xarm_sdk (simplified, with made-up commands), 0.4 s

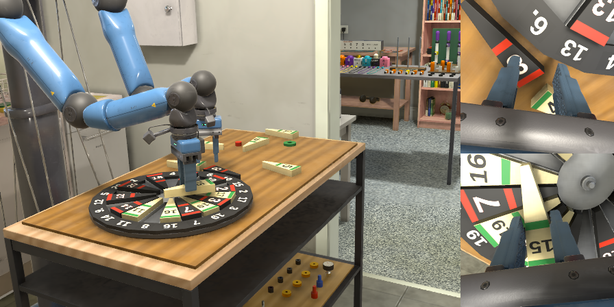R 632 -170 86, 0 0 -100, -81 59 0, 32. L 528 76 71, 0 -1 -100, -84 -54 1, 42. Base. Camera 1438 -1265 569, -50 81 -29, 86 51 -5
right.set_servo_cartesian([631.7, -169.6, 85.7, -179.8, -0.2, -126.3])
right.set_gripper_position(293)
left.set_servo_cartesian([527.9, 76.2, 70.9, 179.6, -0.2, -57.4])
left.set_gripper_position(382)
base.move(0.0, 0.0, 0.0)

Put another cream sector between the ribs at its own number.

right.set_servo_cartesian([626.6, -114.4, 85.6, -179.9, -0.1, -126.3])
right.set_gripper_position(239)
left.set_servo_cartesian([526.4, 181.4, 71.0, 179.9, -0.3, -46.7])
base.move(0.0, -0.1, 0.0)
